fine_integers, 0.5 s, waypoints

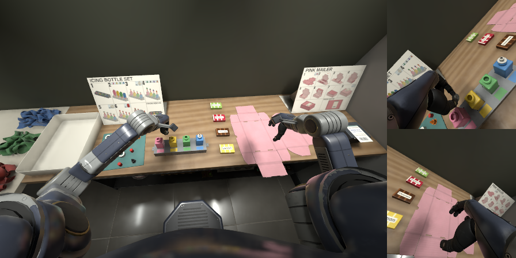R 410 -401 217, 0 0 -100, 97 -26 0, 68, tips 15 5 125, 24 88 125, 6 89 125, -10 41 66, -21 39 60. L 488 107 162, 0 1 -100, -97 25 0, 1, tips 14 -35 124, 16 -56 126, 7 -45 62, -10 -42 56, -22 -41 51. Base. Camera 105 -6 712, 57 -4 -82, -7 -100 0
41044,-40146,21705,24887,19131,15,6805,1474,535,12458,2372,8808,12502,625,8873,12513,-1038,4060,6583,-2124,3866,6002,48810,10711,16153,-19195,24859,91,98,1444,-3451,12406,1600,-5610,12551,671,-4488,6249,-1044,-4221,5622,-2188,-4137,5130,0,0,0

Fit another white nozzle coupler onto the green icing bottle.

41046,-40210,21666,24890,19134,16,6795,1485,566,12448,2379,8855,12501,628,8864,12510,-1045,4056,6592,-2089,3870,6006,47667,1328,15293,-18678,25218,43,25,1744,-4651,12006,1810,-4585,12210,668,-4484,6230,-1044,-4321,5522,-2115,-4057,5188,-2,17,1
